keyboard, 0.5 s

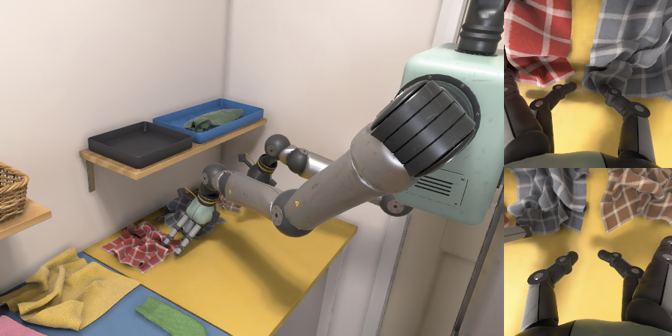R 28 655 1215, -35 91 24, 55 0 84, 30, tips 0 -25 145, 23 102 129, 0 23 146, -23 102 129. L -121 731 1107, -26 95 17, 53 0 84, 34, tips 0 26 145, 23 -103 129, 0 -25 146, -23 -103 129. Base. Camera 1549, 3 41 91, 100 -8 0

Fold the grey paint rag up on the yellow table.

L> x8 thumb 0 -5 0 middle 0 4 0
